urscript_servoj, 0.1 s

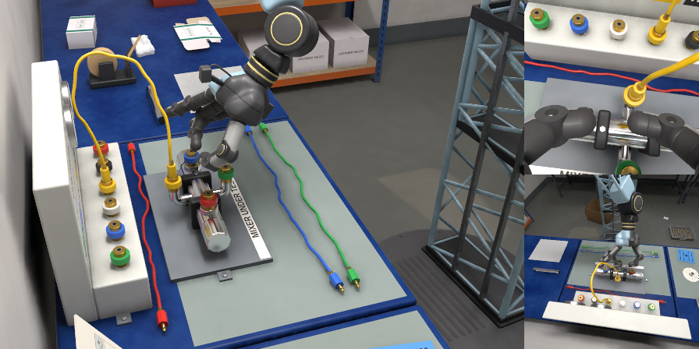R joints 30 76 35 119 20 -54 42, 716 25 951, 65 -5 -76, -4 -100 2, 28, tips 0 -26 158, 30 123 159, 0 25 160, -30 125 157. Torso joints 818. Base. Camera 998 957 1574, -33 -75 -57, -91 40 0
servoj([0.5173, 1.3284, 0.6107, 2.0781, 0.3444, -0.9484, 0.7353])
rq_move(209)
set_thumb([0.000, -0.026, 0.158])
set_index([0.030, 0.123, 0.159])
set_middle([0.000, 0.025, 0.160])
set_ring([-0.030, 0.125, 0.157])
set_torso([0.818])
set_base([0.000, 0.000, 0.0000])

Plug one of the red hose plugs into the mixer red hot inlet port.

servoj([0.4272, 1.2860, 0.6299, 2.0082, 0.6643, -0.8750, 0.6855])
rq_move(208)
set_index([0.030, 0.125, 0.157])
set_base([0.000, 0.000, 0.0002])
